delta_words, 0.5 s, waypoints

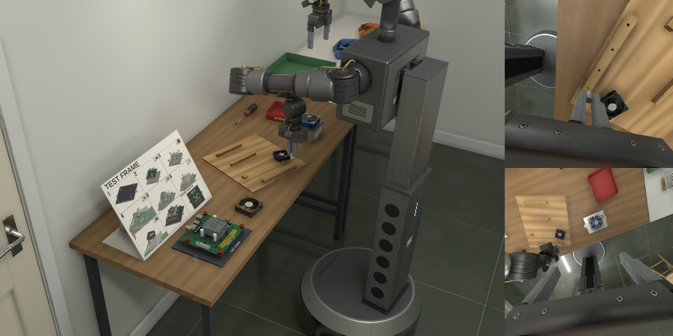R 272 911 2245, 0 100 0, 60 0 80, 110. L 172 1311 2036, 0 100 0, -85 0 52, 11. Base. Camera 1400, 0 56 83, 100 -1 0

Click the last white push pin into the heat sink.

R right 0 L left 68 up 39 near 112 ccw 1 close 5 B500500500
